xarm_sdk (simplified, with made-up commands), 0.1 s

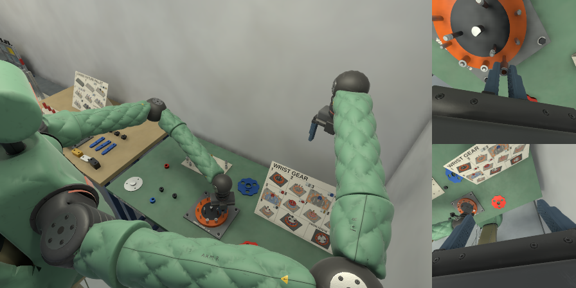R 781 -486 609, 0 0 -100, 0 -100 0, 110. L 602 -177 93, 1 0 -100, 77 -64 0, 15. Base. Camera 122 -678 1159, 50 55 -67, 73 -69 -3
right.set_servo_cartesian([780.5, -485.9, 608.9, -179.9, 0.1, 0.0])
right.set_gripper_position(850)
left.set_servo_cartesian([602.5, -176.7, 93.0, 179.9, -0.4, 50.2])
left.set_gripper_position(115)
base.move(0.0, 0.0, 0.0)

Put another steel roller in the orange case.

right.set_servo_cartesian([780.6, -485.8, 608.8, -179.9, 0.1, 0.0])
left.set_servo_cartesian([602.7, -176.9, 88.5, 179.9, -0.4, 50.2])
left.set_gripper_position(0)
